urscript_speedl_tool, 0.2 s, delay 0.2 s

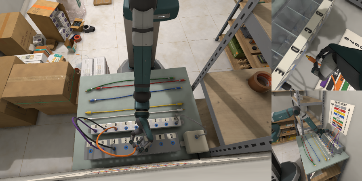R -25 671 48, -61 26 -75, 77 0 -63, 0, tips 18 37 106, 20 53 107, 6 44 63. Base. Camera 827, -3 90 44, 100 3 0

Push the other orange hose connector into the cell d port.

speedl(in_tool([0.016, 0.021, 0.002, -0.05, 0.00, -0.01]), a=5)
rq_move(255)
set_thumb([0.000, 0.000, 0.000])
set_index([0.000, 0.000, 0.000])
set_middle([0.000, 0.000, 0.000])
set_base([0.000, 0.000, 0.00])
